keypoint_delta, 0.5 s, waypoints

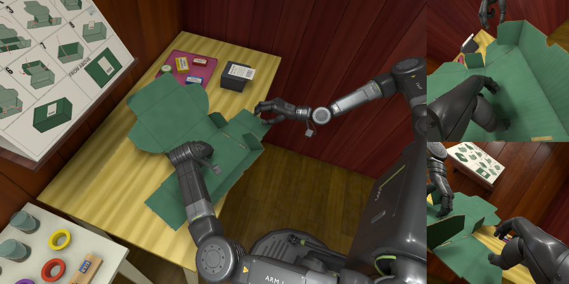R 220 774 682, -68 72 16, -67 -69 28, 40, tips 15 20 124, 23 74 126, 6 74 125, -10 40 66, -21 39 60. L -7 835 499, -3 100 3, -44 1 -90, 68, tips 15 -4 124, 23 -88 125, 6 -86 125, -10 -41 65, -21 -39 59. Base. Camera 852, 3 81 58, 100 -4 0

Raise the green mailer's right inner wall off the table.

R548550472511504515495500478t500499500i500500500m500500500r501500500l500500500 L500515496509500515496499487t500495500i501502500m500500500l500500500 B500500500
